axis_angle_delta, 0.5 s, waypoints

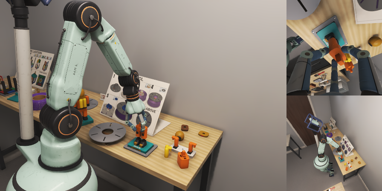R 338 -44 963, 9 -20 -98, 67 -72 20, 36, tips 0 -23 147, 26 15 147, -21 13 146. Base. Camera -342 -753 1550, 65 65 -39, 71 -70 1

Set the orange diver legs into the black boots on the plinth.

position: 0.0 0.1 -0.3; rotation: 0.07 0.03 -1.00 1.0; gripper: 2.0; thumb: 0.0 0.4 -0.1; index: -0.7 -0.7 -0.3; middle: 0.2 0.2 0.0
base: 0.0 0.0 0.0
